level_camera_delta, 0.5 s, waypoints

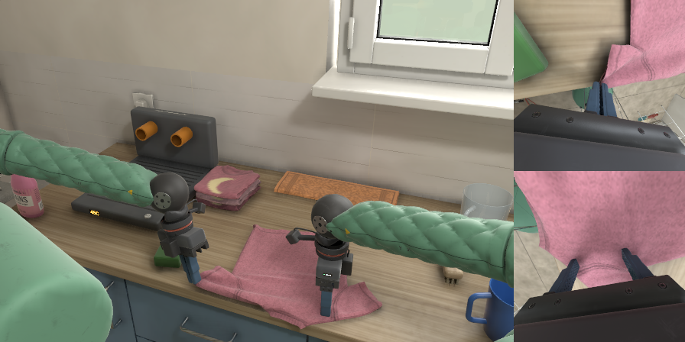R 141 730 782, 0 100 0, 24 0 97, 79. L -156 712 831, 20 97 -16, 75 -26 -61, 3. Camera 744, -1 47 88, 100 2 0

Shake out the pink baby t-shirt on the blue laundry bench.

R500502500500500500500 L513461512500500500502
